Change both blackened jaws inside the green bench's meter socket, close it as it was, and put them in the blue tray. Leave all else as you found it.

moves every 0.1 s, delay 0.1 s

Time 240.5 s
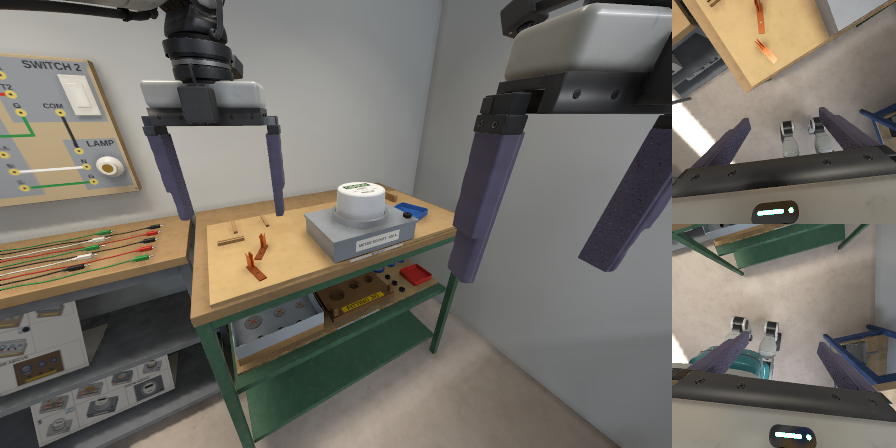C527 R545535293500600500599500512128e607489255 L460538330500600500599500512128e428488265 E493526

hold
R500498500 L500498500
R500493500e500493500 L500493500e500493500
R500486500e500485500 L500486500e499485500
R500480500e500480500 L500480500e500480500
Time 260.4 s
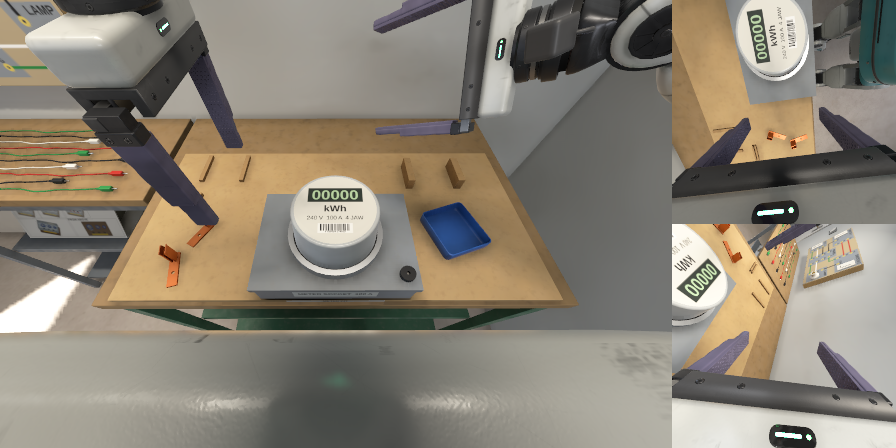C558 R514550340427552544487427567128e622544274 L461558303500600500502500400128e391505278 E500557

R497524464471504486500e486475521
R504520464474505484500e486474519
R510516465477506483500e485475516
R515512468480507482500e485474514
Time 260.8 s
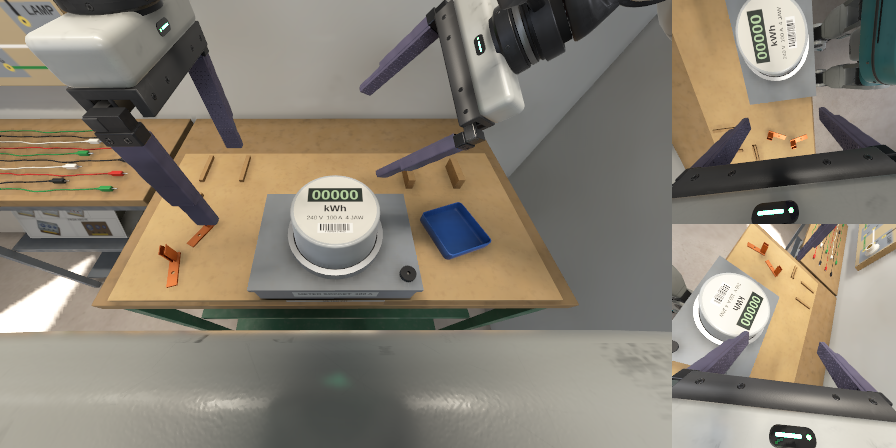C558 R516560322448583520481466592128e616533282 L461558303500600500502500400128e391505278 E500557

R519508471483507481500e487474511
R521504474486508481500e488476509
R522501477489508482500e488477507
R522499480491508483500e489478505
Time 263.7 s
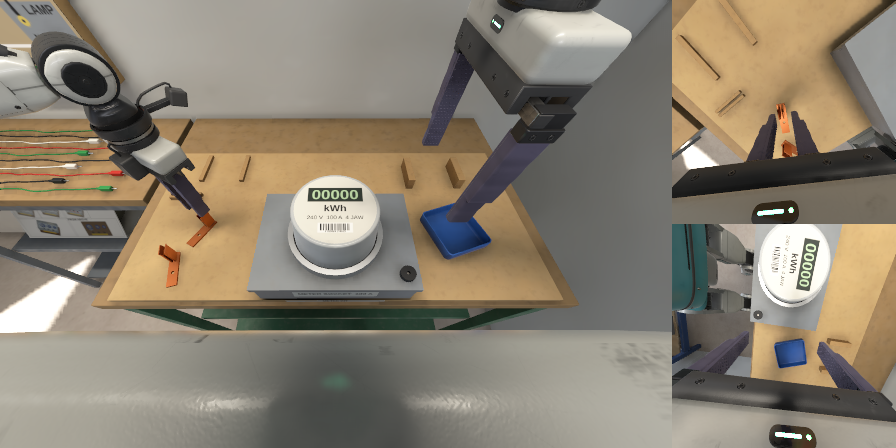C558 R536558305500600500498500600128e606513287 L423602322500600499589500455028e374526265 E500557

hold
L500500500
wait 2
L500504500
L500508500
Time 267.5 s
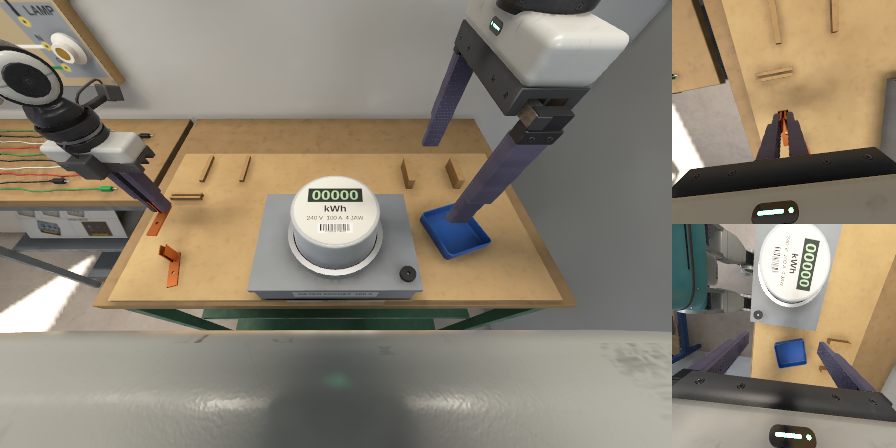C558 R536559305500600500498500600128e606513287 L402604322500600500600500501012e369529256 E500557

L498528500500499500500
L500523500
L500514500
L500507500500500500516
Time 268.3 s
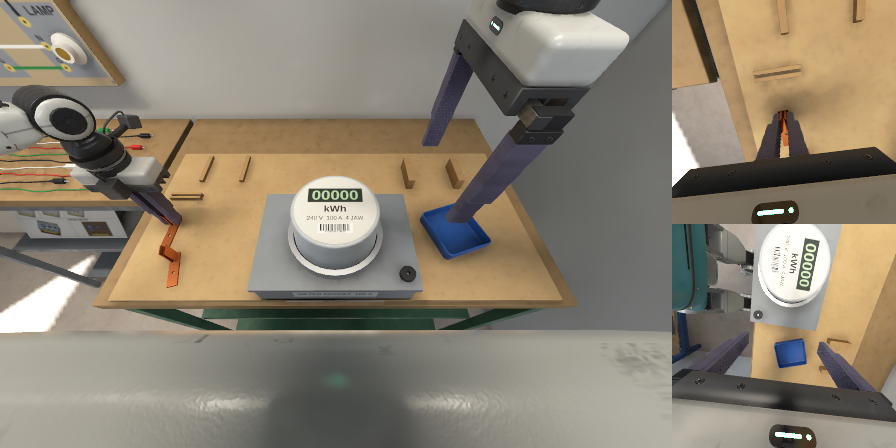C558 R536559305500600500498500600128e606513287 L402615323500600500600500502028e369532257 E500557

hold
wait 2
R498508500e500496498 L500495500
R497517500e500497498 L500488500
R495528501e499505502 L501478500500501500500e500491497
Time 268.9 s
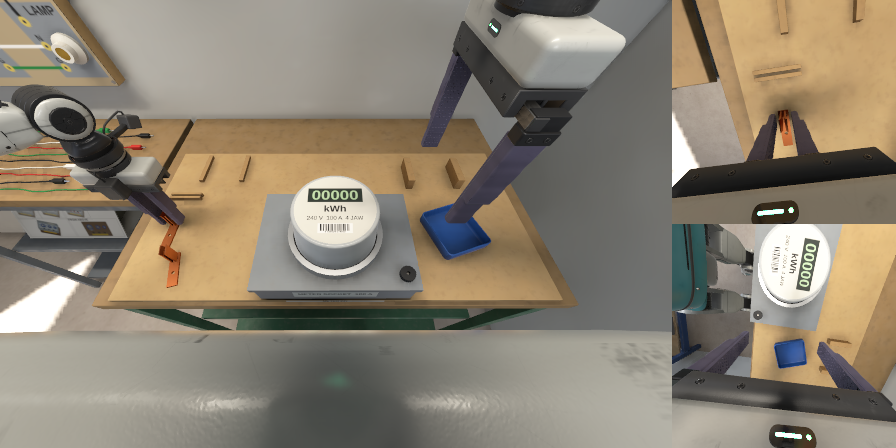C558 R535562305500600500498500600128e606512286 L402612322500600500600500502028e369532256 E500557

R494537501500501500500e499513505 L504470499500503500508
R495533501e499513505 L515469496500510500500
R496522501500500500500 L526473492500518500540
R498510501 L538476489500526500540
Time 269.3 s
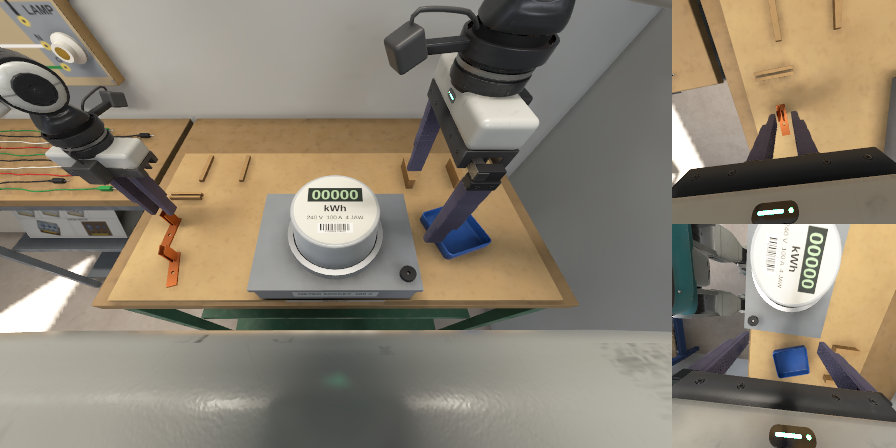C558 R533575305500600500499500600128e606517288 L408600321500600501599500487029e369527256 E500557

R500503500 L545479487499532500540
R500500500 L549480486499535500540
L549481485500535500540
L549481485500535500537e515484521
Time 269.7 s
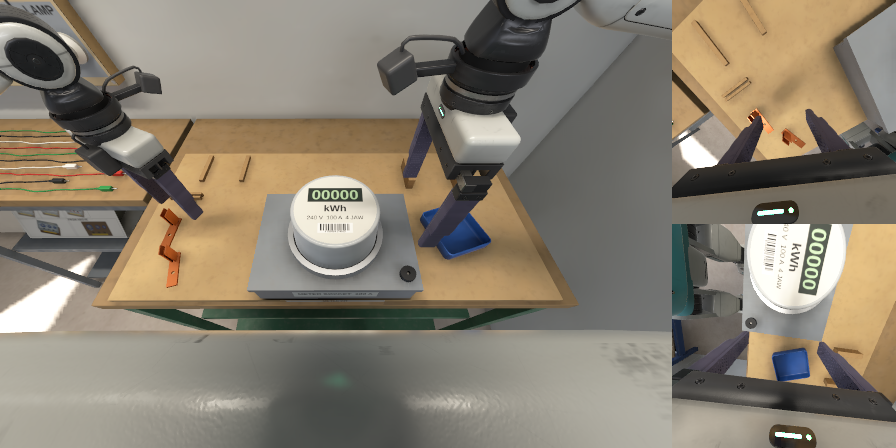C558 R533576305500600500499500600128e606518288 L426592316499600500584501446101e373524264 E500557

L549481485499535499500
L550480485499534499500
L549481485500534499500
L548481486500533500500
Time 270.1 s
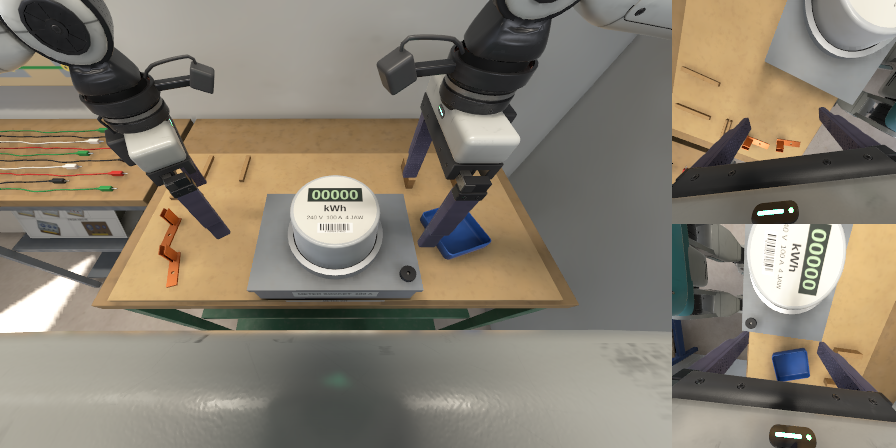C558 R533576305500600500499500600128e606518288 L450582309500600501539501408128e383517275 E500557

L544483486499531500500
L534487490499524499500e523488517
L522492494500515499500
L510496497500507499500
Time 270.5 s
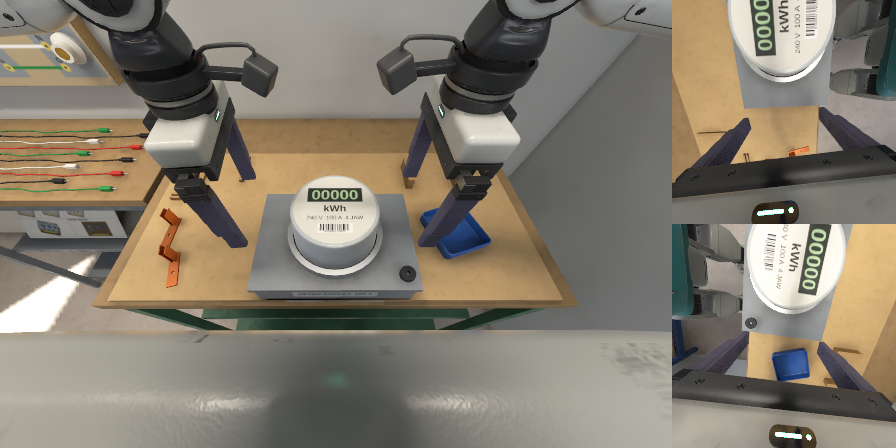C558 R533576305500600500499500600128e606518288 L464577304500600500505500400128e393512283 E500557

L503499499
hold
hold
R495506500 L505506500
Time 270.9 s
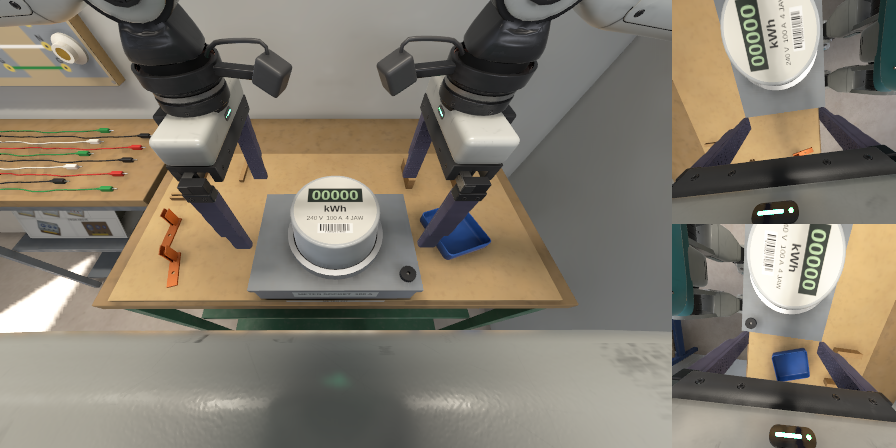C558 R533576305500600500498500600128e606518288 L466576304500600500502500400128e393512283 E500557

R489514500 L511513500
R481524500 L518523501
R476531500 L524531501
R478533500 L522533500
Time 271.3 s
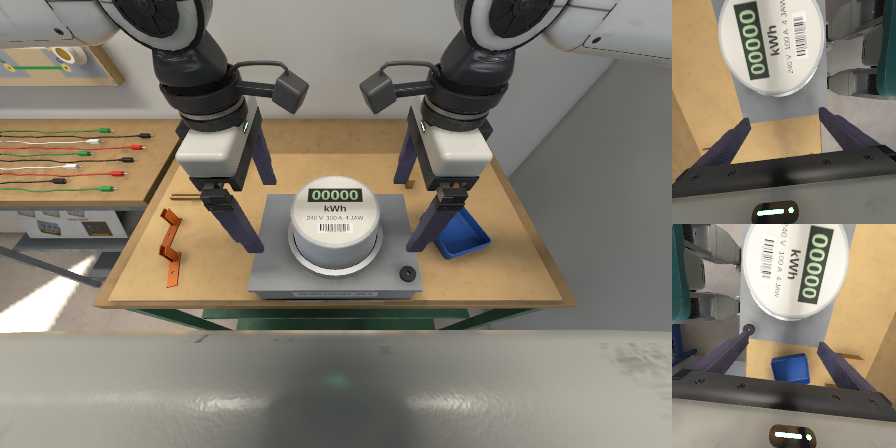C558 R527584305500600500499500600128e600521294 L472584304500600500502500400128e400515289 E500557

R484530500 L516531500
R489525500 L510525500e510508507
R492520500e494507504 L508520500
R491513500 L509512501
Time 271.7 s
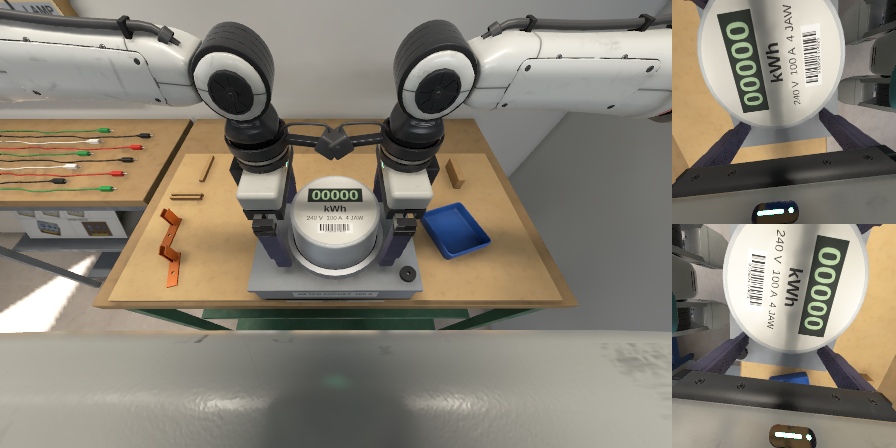C558 R520597305500600500499500600128e595526297 L478597304500600500502500400128e405519293 E500557

R489506500 L511506500
R490502500 L510502500
R490501501 L509501501
hold
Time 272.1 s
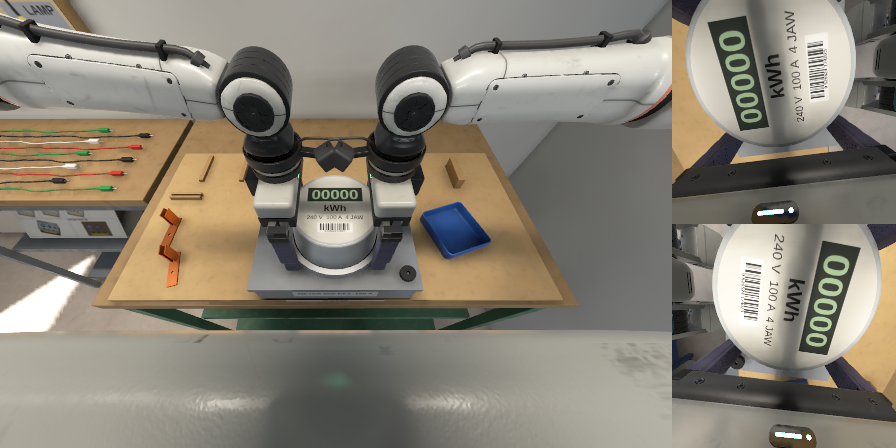C558 R518598305503600500498500600128e591527299 L480598304498600500502500400128e408520295 E500557

hold
R490500501 L509500501
R490499501 L509499501
R490497501 L509497500
R490495500 L509495500
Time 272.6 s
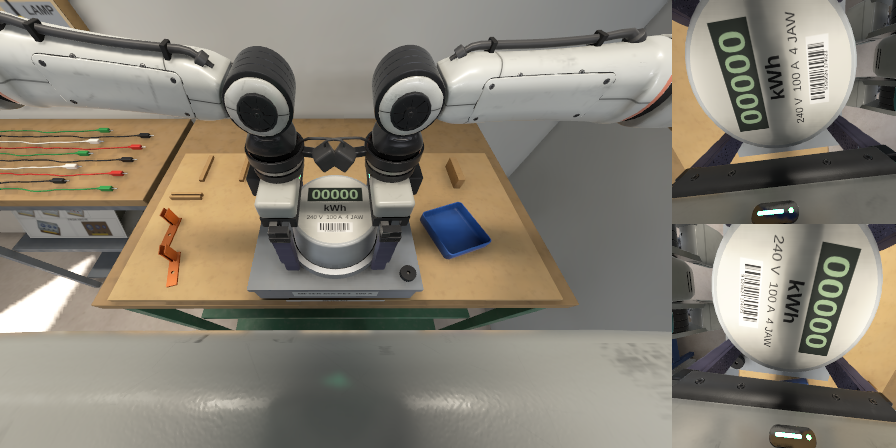C558 R518598305503600500498500600128e591526299 L480598304498600500502500400128e408519295 E500557

R490493500 L510493500
R490492500 L510491500
R490491500
R490490500 L510490500
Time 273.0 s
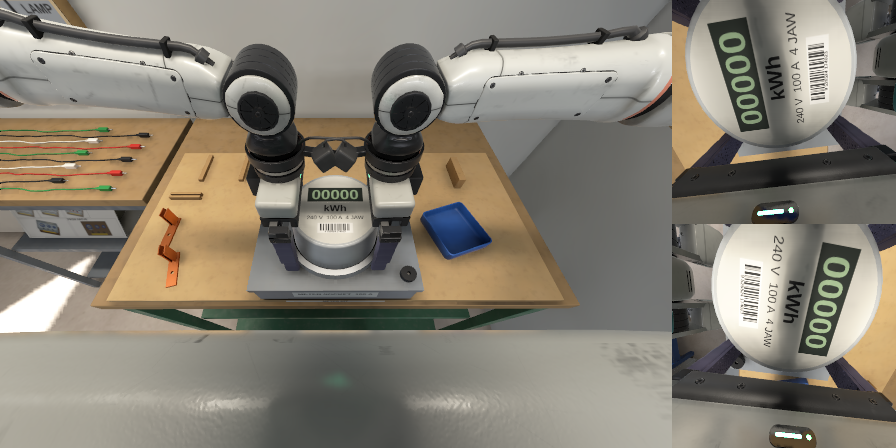C558 R518597305503600500498500600128e591525298 L480597304497600500502500400128e408519295 E500557

hold
hold
hold
hold
L510499500
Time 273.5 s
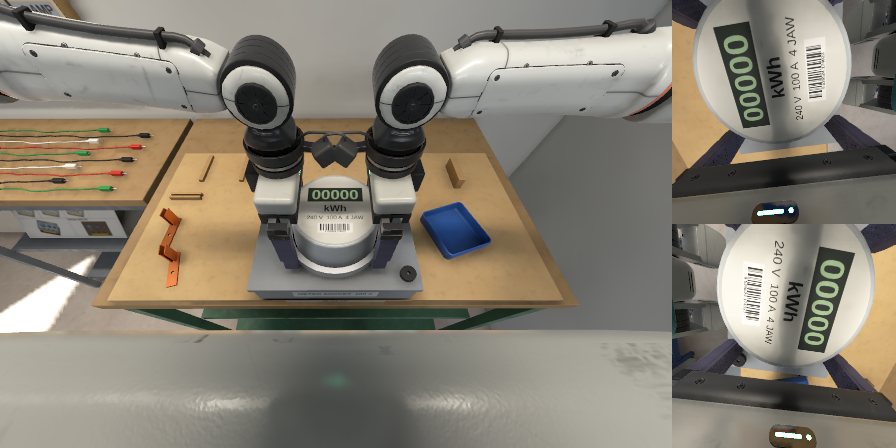C558 R518596304503600500498500600128e591525298 L480596304497600500502500400128e408518295 E500557

R490499500 L510500500
R490501500 L510501500
R490502500 L510501500
R490501500 L510500500
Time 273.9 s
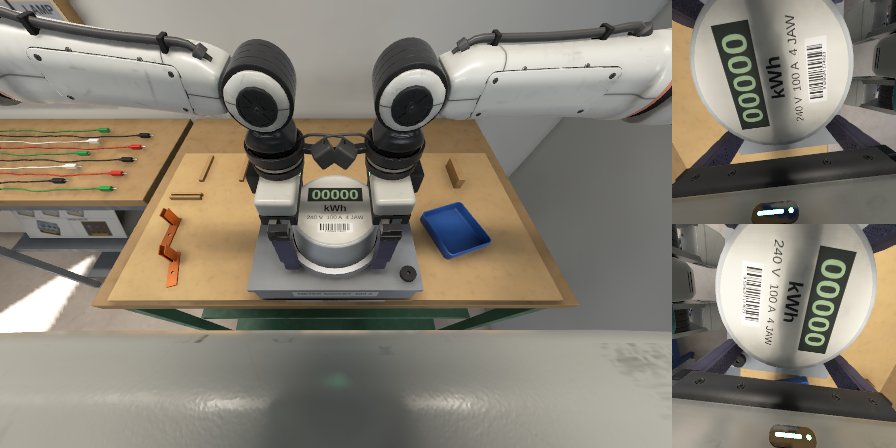C558 R518597305503600500498500600128e591526298 L480597304497600500502500400128e408519295 E500557

R491500500 L510500500
R493499500 L507499499
R497498500500500504500 L503498499
R502496500500501505500 L499495500500500495500
